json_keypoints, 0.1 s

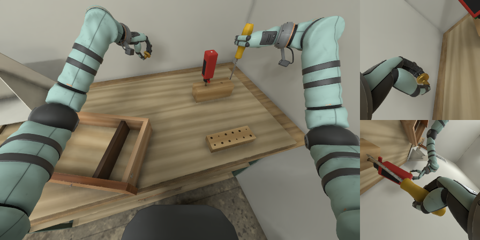R 670 -212 277, 86 39 -32, -37 92 13, 0, tips 12 33 103, 16 46 104, 4 41 103. L 724 147 204, 32 -4 -95, -78 55 -29, 21, tips 13 -23 104, 20 -56 105, 5 -56 105. Base. Head 0 42. Camera 175 -1 464, 60 0 -80, 0 -100 0
{"right": {"points": [566.1, -258.9, 315.1, 673.4, -221.1, 275.7, 666.0, -202.7, 278.3], "thumb": [12.1, 32.6, 103.2], "index": [15.9, 45.7, 104.4], "middle": [3.8, 40.9, 102.7]}, "left": {"points": [684.9, 151.9, 317.6, 707.6, 158.2, 198.2, 739.6, 135.4, 210.2], "thumb": [13.2, -22.6, 104.1], "index": [20.2, -56.3, 105.3], "middle": [5.3, -56.4, 104.7]}, "base": [0.0, 0.0, 0.000], "head": [-0.001, 0.732]}

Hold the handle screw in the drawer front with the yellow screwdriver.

{"right": {"points": [573.2, -246.7, 337.1, 678.0, -216.5, 285.9, 672.6, -197.7, 289.8], "thumb": [13.1, 47.6, 98.2], "index": [16.3, 33.5, 99.7], "middle": [3.9, 40.6, 102.5]}, "left": {"points": [673.4, 143.6, 335.1, 708.1, 145.2, 219.5, 725.9, 127.4, 227.6], "thumb": [14.9, -40.0, 98.9], "index": [19.0, -47.5, 103.0], "middle": [4.9, -48.3, 101.7]}, "base": [-0.1, 0.0, 0.000]}
